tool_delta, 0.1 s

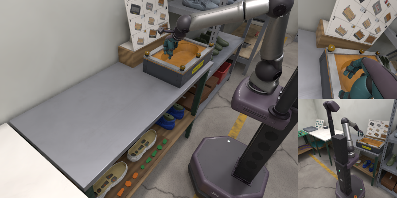R 141 517 1010, 0 100 0, -23 0 97, 38, tips 15 20 125, 24 73 125, 6 73 125, -10 40 66, -21 39 59. Base. Camera 1509, 4 64 77, 100 -7 0

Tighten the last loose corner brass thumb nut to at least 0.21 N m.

R510512497499500477499t500500500i500500500m500501500r500500499l500500500
